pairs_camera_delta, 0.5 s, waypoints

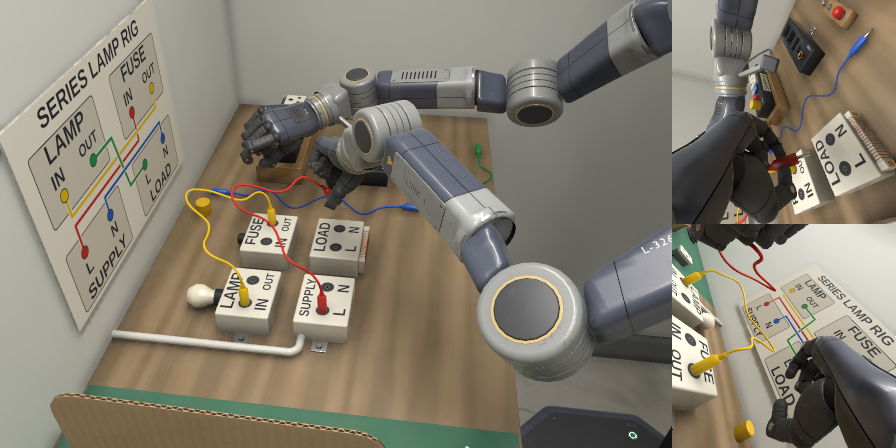R -146 -101 1045, -71 63 31, -43 -4 -90, 15, tips 17 26 106, 17 68 108, 6 44 74, -10 40 67, -21 39 60. L -15 -38 951, -45 68 57, -2 63 -77, 0, tips 18 -37 105, 19 -59 107, 6 -45 63, -10 -43 56, -22 -42 51. Base. Camera 698, -1 -77 -63

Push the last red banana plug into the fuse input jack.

R: position x=-1 y=-1 z=+0 grip=-1 thumb thumb_x=+0 thumb_y=+0 thumb_z=+0 index index_x=+0 index_y=+0 index_z=+1 middle middle_x=+0 middle_y=+0 middle_z=+0 ring ring_x=+0 ring_y=+0 ring_z=+0 little little_x=+0 little_y=+0 little_z=+0 | L: position x=-97 y=+11 z=+15 rotation rx=+3.9 ry=-2.2 rz=+27.5 thumb thumb_x=+3 thumb_y=-21 thumb_z=-14 index index_x=+3 index_y=+20 index_z=-13 middle middle_x=+0 middle_y=+0 middle_z=+1 ring ring_x=+0 ring_y=+0 ring_z=+0 little little_x=+1 little_y=+0 little_z=+0 | base forward=+0 left=+0 turn_left=+0.0
